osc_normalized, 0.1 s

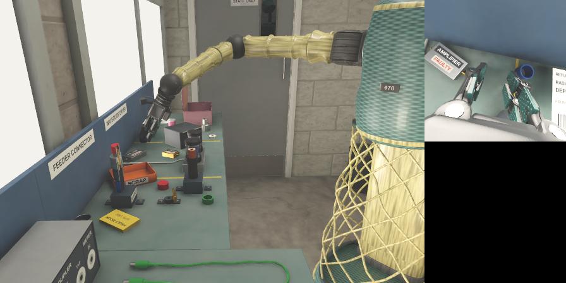R 729 -708 61, 34 -35 -87, -72 -69 0, 44. Base. Camera 1304 413 449, -60 -73 -33, -77 64 -3

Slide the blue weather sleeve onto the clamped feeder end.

[0.000, -0.005, 0.016, -0.021, -0.020, -0.104, 0.23, 0.000, 0.000, 0.000]
